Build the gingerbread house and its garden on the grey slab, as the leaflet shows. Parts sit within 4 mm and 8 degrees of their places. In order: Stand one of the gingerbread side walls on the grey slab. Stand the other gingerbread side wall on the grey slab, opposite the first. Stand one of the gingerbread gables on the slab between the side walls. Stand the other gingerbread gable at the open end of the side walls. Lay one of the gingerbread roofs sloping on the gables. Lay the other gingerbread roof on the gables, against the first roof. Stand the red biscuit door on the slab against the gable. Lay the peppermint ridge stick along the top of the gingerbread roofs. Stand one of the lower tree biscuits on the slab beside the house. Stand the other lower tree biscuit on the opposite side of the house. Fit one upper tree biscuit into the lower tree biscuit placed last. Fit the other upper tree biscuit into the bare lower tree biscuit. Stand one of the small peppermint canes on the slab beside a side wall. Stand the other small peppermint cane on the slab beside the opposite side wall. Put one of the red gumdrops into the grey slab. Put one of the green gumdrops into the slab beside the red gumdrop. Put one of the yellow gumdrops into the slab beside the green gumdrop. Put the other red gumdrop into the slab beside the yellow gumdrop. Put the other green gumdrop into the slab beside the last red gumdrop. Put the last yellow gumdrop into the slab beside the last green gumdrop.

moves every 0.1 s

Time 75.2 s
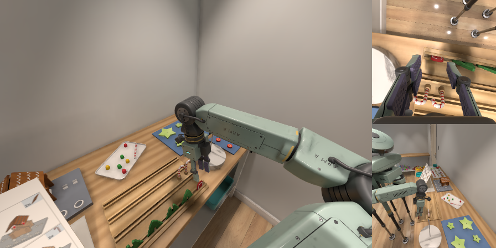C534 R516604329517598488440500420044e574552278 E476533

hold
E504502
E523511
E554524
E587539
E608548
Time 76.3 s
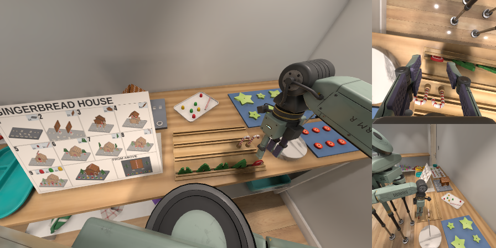C550 R571599305506598481405500470044e588546229 E512550

hold
hold
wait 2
R498504501
R496509501
R495514502500499500500
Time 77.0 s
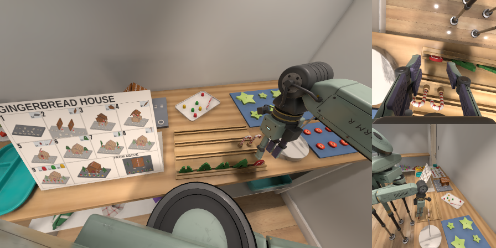C550 R570602305506598481404500471044e588547229 E513550

R496517502
R497520501
R498520500
R499517500
R500513500
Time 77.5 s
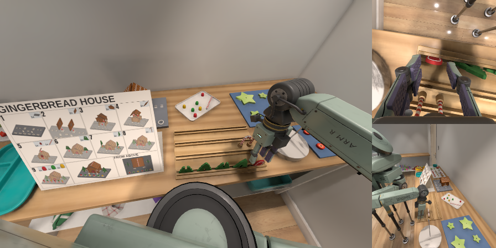C550 R569611305506598480405500470044e590551230 E513550

R500510500
R500508500
hold
R500501500
R500500500499500500484
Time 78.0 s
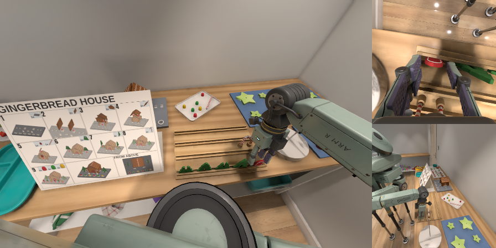C550 R569614305506598481405500470044e591553230 E513550

hold
hold
hold
hold
hold
R500499500
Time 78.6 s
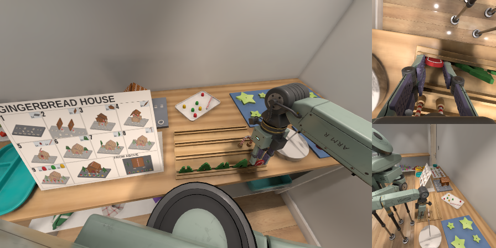C550 R569614305506598480405500470030e591552231 E513550

R500493500
R499485500
R497477500500498500500
R493471501500496500500
R486473505500490500500
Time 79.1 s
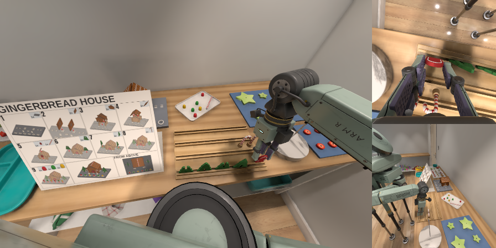C550 R567603306507598481406500466030e589548231 E513550

R481477510500484500500
R479484514499481500500
R477488516499480500500
R477493517499481500500
R478495518500482500500
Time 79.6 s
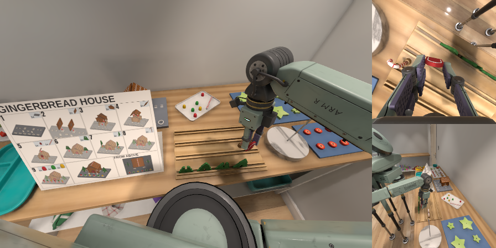C550 R555596313514598483423500436030e590544243 E513550

R478497519500481501500
R478498520500480501500
R478500520500481500500
R477501520500481500500
R478502519500481500500
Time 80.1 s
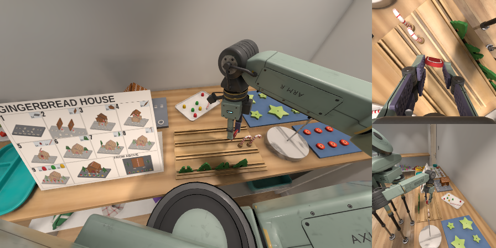C550 R543596324519598489452499413030e589544260 E513550

R478502520500481500500
R478502520500481500500
R477503519500481500500
R477504519500481500500
R477504519500481500500
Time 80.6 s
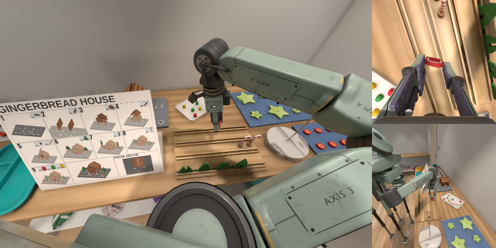C550 R531597334522597495485499401030e586544277 E513550

R477504519501481500500
R476504518501481500500
R476504518500481500500
R477504517500481500500
R476505517501480500500
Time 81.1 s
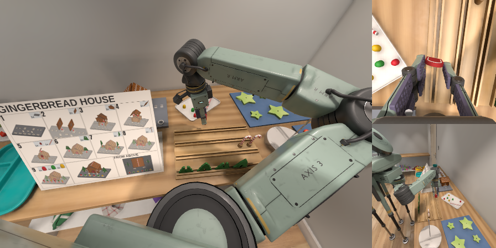C550 R518599344523597504521499402030e580546291 E513550

R476505516501480500500
R476504515500481500500
R476504515500481500500
R476504514500481500500
R476504514501481500500
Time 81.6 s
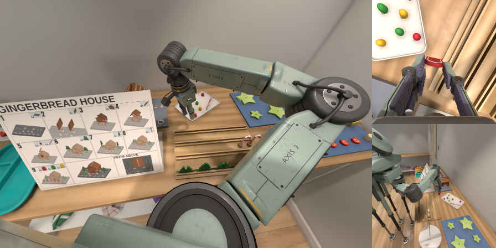C550 R505602352521597512554499416030e573549303 E513550

R476504512501481500500
R476504512500481500500
R475504511500481500500
R476503510501481500500
R475502508501481500500
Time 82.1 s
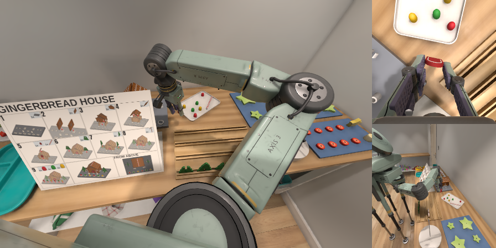C550 R491604358515597519581499441030e566551312 E513550

R474502507500481500500
R474502505500481500500
R474501504501481500500
R472501502501481501500
R471501500500481501500
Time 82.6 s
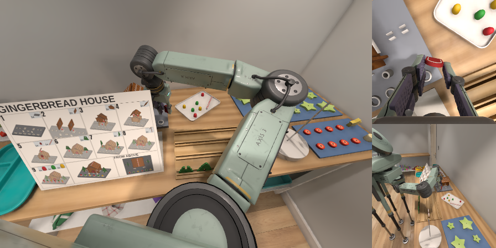C550 R478604360509597523595499469030e559553319 E513550

R470501498500480500500
R469500498501480500500
R467500498501481500500
R468501498500483500500
R480501498500489500500
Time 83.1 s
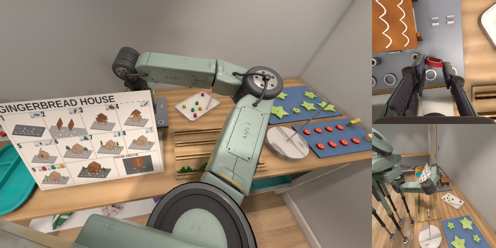C550 R461605359501597525600498504030e549555326 E513550

hold
hold
hold
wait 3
R500500499
hold
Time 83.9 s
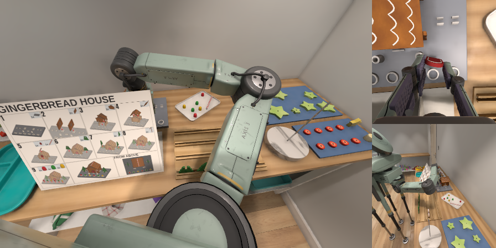C550 R460605359499597525600499508030e549555327 E513550

hold
hold
Re501495498
Re501481493
Re500470489
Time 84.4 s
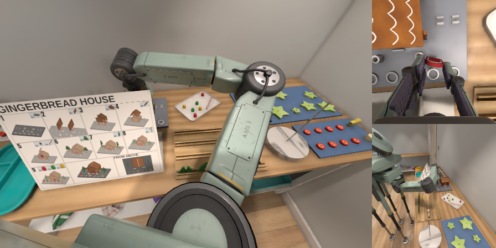C550 R460605358499597526600499508030e549552325 E513550

Re498467487
Re497468486
Re495468485
Re496475488
hold
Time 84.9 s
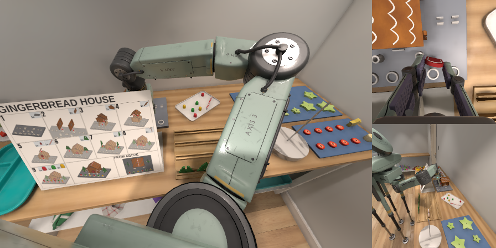C550 R460605358500597526600498508030e546535319 E513550

hold
hold
hold
R483501500500492501500e493515513
R467502500500484501500e485532526
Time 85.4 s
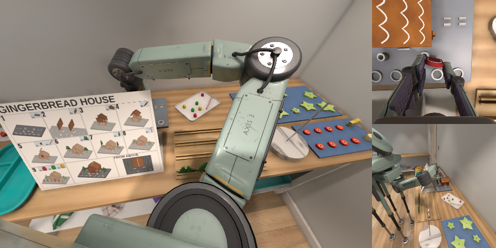C550 R457605359498597525599499512030e546537321 E513550

R461505503500482500500e478541531
R463507505501484500500e476540528
R474507507501490500500e481526518
R485506509
R494503506500498500500
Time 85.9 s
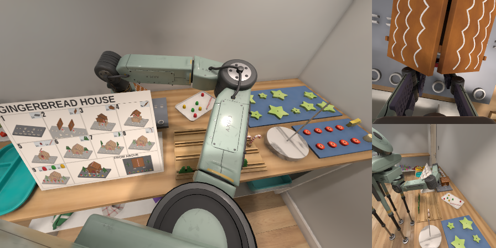C550 R441608362492597525594499534030e535553332 E513550

R499501502
R500500500
hold
hold
Re500489496
Re500479492
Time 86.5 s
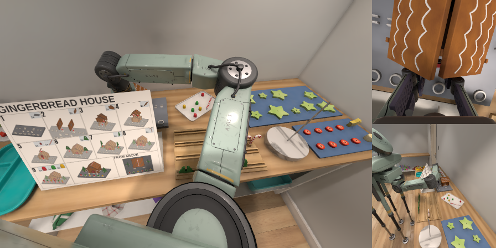C550 R441608362492597524594499535030e535551332 E513550

Re499476491
hold
hold
hold
hold
hold
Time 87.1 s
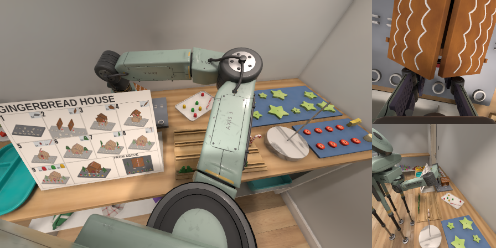C550 R441608362492597524594499535030e534545329 E513550

R500502501501501500500
R499504502e500507503
R499505502501500500500e501512505
R499505501501500500500e501513505
R500505500e501509503
